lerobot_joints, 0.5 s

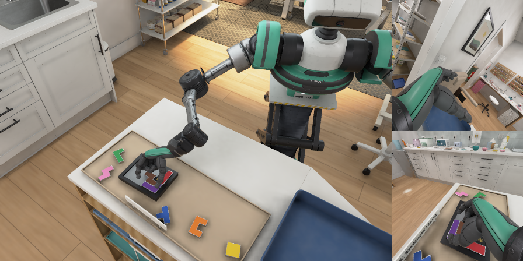R joints 44 57 -28 91 13 -95 130, 577 -538 56, 56 -20 -80, -33 -94 0, 38, tips 15 10 124, 15 83 125, 6 43 74, -10 41 66, -21 39 59. L joints 74 41 -25 130 32 -89 115, 518 129 428, 69 -67 -27, -72 -68 -14, 96, tips 15 12 123, 21 -106 124, 4 -106 125, -13 -107 122, -28 -104 102. Torso joints 234. Base. Camera 1082 -292 836, -69 -12 -71, -17 98 0
{"right_j1.pos": 44.1, "right_j2.pos": 57.3, "right_j3.pos": -28.4, "right_j4.pos": 90.5, "right_j5.pos": 13.3, "right_j6.pos": -94.8, "right_j7.pos": 129.9, "right_grip.pos": 39, "right_thumb_x.pos": 15.0, "right_thumb_y.pos": 10.5, "right_thumb_z.pos": 124.1, "right_index_x.pos": 15.1, "right_index_y.pos": 82.9, "right_index_z.pos": 125.3, "right_middle_x.pos": 6.3, "right_middle_y.pos": 43.2, "right_middle_z.pos": 74.1, "right_ring_x.pos": -9.6, "right_ring_y.pos": 40.5, "right_ring_z.pos": 65.8, "right_little_x.pos": -21.1, "right_little_y.pos": 39.3, "right_little_z.pos": 59.3, "left_j1.pos": 74.0, "left_j2.pos": 41.3, "left_j3.pos": -25.4, "left_j4.pos": 130.2, "left_j5.pos": 32.2, "left_j6.pos": -89.0, "left_j7.pos": 115.3, "left_grip.pos": 100, "left_thumb_x.pos": 15.0, "left_thumb_y.pos": 12.0, "left_thumb_z.pos": 123.1, "left_index_x.pos": 21.1, "left_index_y.pos": -105.6, "left_index_z.pos": 124.2, "left_middle_x.pos": 4.0, "left_middle_y.pos": -106.2, "left_middle_z.pos": 125.3, "left_ring_x.pos": -12.6, "left_ring_y.pos": -106.9, "left_ring_z.pos": 121.5, "left_little_x.pos": -28.1, "left_little_y.pos": -104.4, "left_little_z.pos": 102.2, "t1.pos": 234.0, "forward.pos": 0.0, "left.pos": 0.0, "turn_left.pos": 0.0}

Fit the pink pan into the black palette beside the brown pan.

{"right_j1.pos": 22.0, "right_j2.pos": 85.5, "right_j3.pos": -19.5, "right_j4.pos": 89.6, "right_j5.pos": 44.0, "right_j6.pos": -51.6, "right_j7.pos": 110.8, "right_grip.pos": 33, "right_thumb_x.pos": 14.9, "right_thumb_y.pos": 14.3, "right_thumb_z.pos": 124.1, "right_index_x.pos": 15.1, "right_index_y.pos": 78.5, "right_index_z.pos": 125.3, "right_middle_x.pos": 6.3, "right_middle_y.pos": 43.3, "right_middle_z.pos": 73.7, "right_ring_x.pos": -9.6, "right_ring_y.pos": 40.5, "right_ring_z.pos": 66.1, "right_little_x.pos": -20.8, "right_little_y.pos": 39.3, "right_little_z.pos": 59.5, "left_j1.pos": 73.9, "left_j2.pos": 41.3, "left_j3.pos": -25.4, "left_j4.pos": 130.2, "left_j5.pos": 32.2, "left_j6.pos": -88.9, "left_j7.pos": 115.3, "left_grip.pos": 100, "left_thumb_x.pos": 15.0, "left_thumb_y.pos": 12.0, "left_thumb_z.pos": 123.1, "left_index_x.pos": 21.1, "left_index_y.pos": -105.6, "left_index_z.pos": 124.2, "left_middle_x.pos": 4.0, "left_middle_y.pos": -106.2, "left_middle_z.pos": 125.3, "left_ring_x.pos": -12.6, "left_ring_y.pos": -106.9, "left_ring_z.pos": 121.5, "left_little_x.pos": -28.1, "left_little_y.pos": -104.4, "left_little_z.pos": 102.2, "t1.pos": 234.2, "forward.pos": -0.3, "left.pos": 0.0, "turn_left.pos": 0.0}
